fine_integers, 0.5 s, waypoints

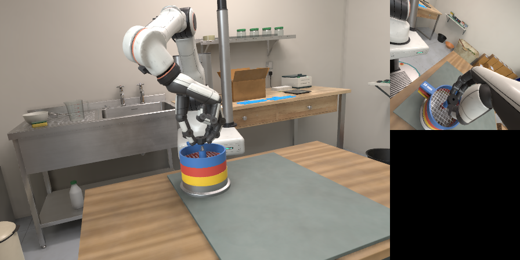R 562 -28 160, -1 -1 -100, -35 94 0, 26, tips 21 44 176, 33 93 177, 8 89 177, -15 61 80, -31 60 72. Base. Camera 1316 -67 379, -97 3 -25, 6 99 -8
56182,-2845,15964,5594,-30800,50,2557,2147,4425,17570,3317,9317,17738,828,8907,17658,-1476,6105,7955,-3135,5985,7241,0,0,0

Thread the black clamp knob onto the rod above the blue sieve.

56456,-2620,14443,5577,-30818,69,1095,2331,6397,16949,3226,8253,17456,795,7964,17276,-1512,6158,7916,-3070,5975,7241,-9,8,1
